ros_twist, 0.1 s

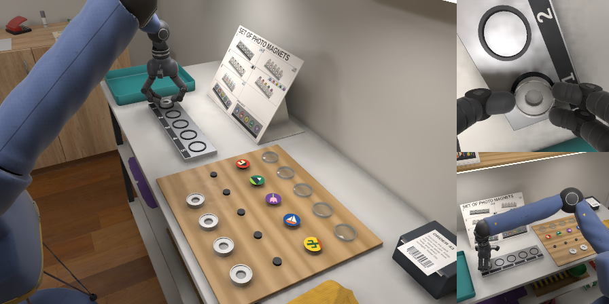R 670 349 37, 1 1 -100, -89 46 0, 36, tips 0 -30 158, 15 29 160, -15 29 160. Base. Camera 338 -868 672, 36 74 -57, 90 -44 0

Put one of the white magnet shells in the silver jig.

twist: {linear: {x: -0.001, y: -0.001, z: -0.013}, angular: {x: 0.00, y: 0.00, z: 0.00}}
gripper: {position: 0.022}
thumb: {thumb_x: 0.000, thumb_y: -0.011, thumb_z: 0.009}
index: {index_x: 0.000, index_y: 0.014, index_z: 0.004}
middle: {middle_x: 0.000, middle_y: 0.015, middle_z: 0.004}
cmd_vel: {linear: {x: 0.000, y: 0.000}, angular: {z: 0.00}}
